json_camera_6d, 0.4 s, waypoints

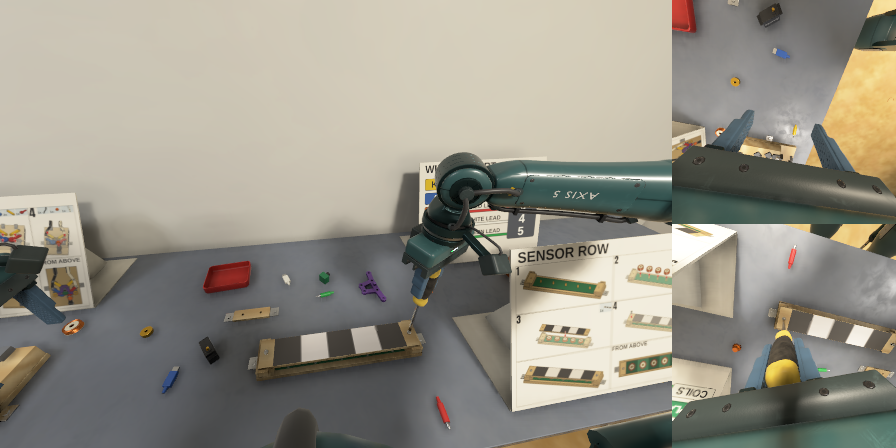R 163 114 414, -1 82 57, -82 32 -47, 29. L -423 166 301, 0 82 57, 14 56 -82, 80. Base. Head -8 34. Camera 519, 0 -83 -56
{"right": {"position": [0.163, 0.114, 0.414], "rotation": [0.568, 0.474, -0.673, -0.823, 0.318, -0.471], "gripper": 0.029}, "left": {"position": [-0.423, 0.166, 0.301], "rotation": [0.991, -0.076, 0.114, 0.137, 0.560, -0.817], "gripper": 0.080}, "base": [0.000, 0.000, 0.000], "head": [-0.138, 0.600]}

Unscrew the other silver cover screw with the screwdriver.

{"right": {"position": [0.163, 0.114, 0.414], "rotation": [-0.298, 0.549, -0.781, -0.955, -0.171, 0.244], "gripper": 0.000}, "left": {"position": [-0.422, 0.165, 0.301], "rotation": [0.991, -0.076, 0.114, 0.137, 0.560, -0.817], "gripper": 0.080}, "base": [0.001, 0.000, 0.000], "head": [-0.137, 0.599]}
